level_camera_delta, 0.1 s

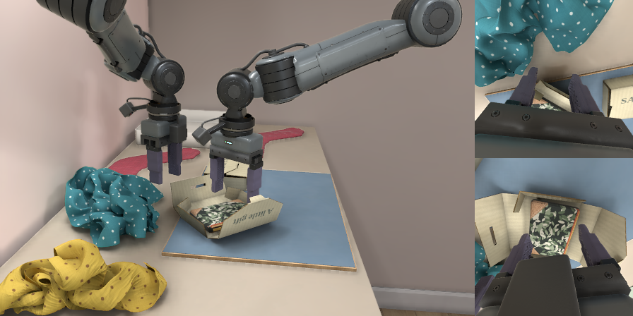R 5 351 828, 0 100 1, 81 0 -59, 78. L -144 342 891, 0 100 0, 50 0 87, 53. Base. Camera 422, 1 32 95, 100 -3 0

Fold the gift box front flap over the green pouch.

R515501505500466500460 L500500500 B500500500
